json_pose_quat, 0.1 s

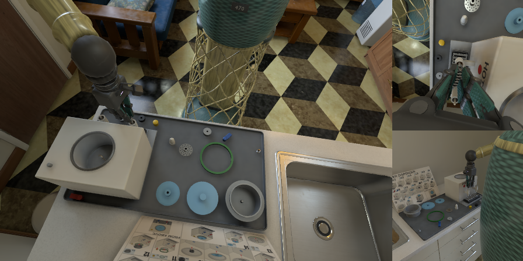R 646 -284 176, 0 0 -100, 100 -6 0, 12. Base. Camera 919 -3 708, -46 -6 -88, -24 97 6
{"arm": {"position": [0.646, -0.284, 0.176], "rotation": [0.001, 0.730, 0.684, 0.000], "gripper": 0.012}, "base": [0.000, 0.000, 0.000]}

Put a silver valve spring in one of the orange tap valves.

{"arm": {"position": [0.646, -0.284, 0.172], "gripper": 0.000}}
